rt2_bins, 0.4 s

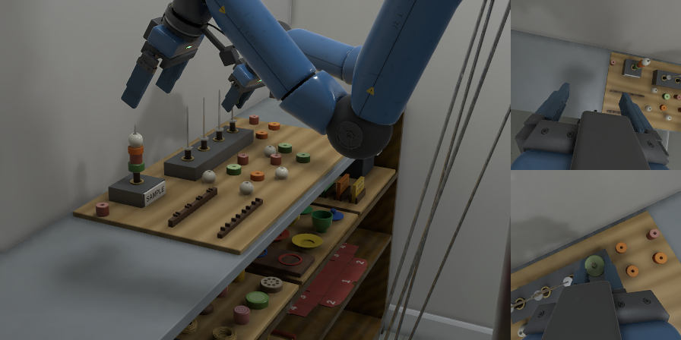R 558 -482 117, 52 -27 -81, -46 -89 0, 30. L 548 118 308, 49 -10 -87, -21 -98 0, 94. Base. Camera 108 1289 651, 20 -91 -36, -97 -22 2

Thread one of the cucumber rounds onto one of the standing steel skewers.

0 128 128 114 128 128 128 179 128 128 128 128 128 128 0 128 128 128
